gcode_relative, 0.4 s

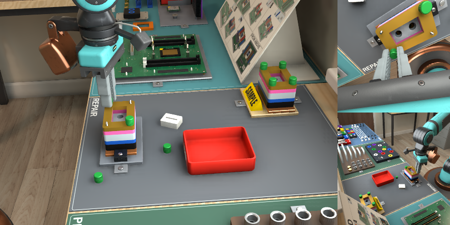R 479 290 81, 0 0 -100, 14 -99 0, 14. Camera 851 -328 506, -31 78 -55, 94 35 -3

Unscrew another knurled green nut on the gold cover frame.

G91 G1 X-0.2 Y0.5 Z0.1 A0.0 B0.0 C-28.7 S28.7
